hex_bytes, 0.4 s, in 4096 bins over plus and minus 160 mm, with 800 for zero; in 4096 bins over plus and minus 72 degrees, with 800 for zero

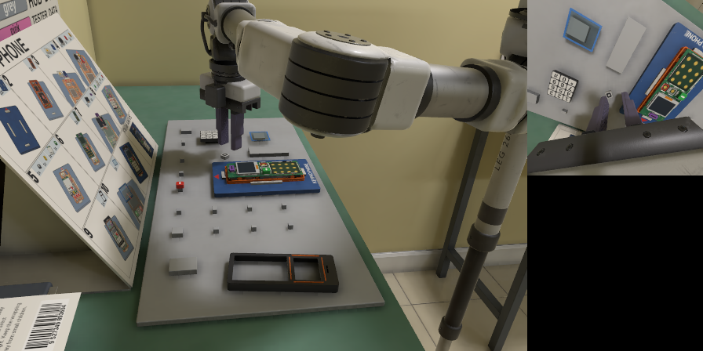R -55 332 754, 0 100 0, 74 0 -67, 24. Camera 381, 1 47 88, 100 -3 0

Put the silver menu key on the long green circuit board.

8137948367FC7FD7B9C75
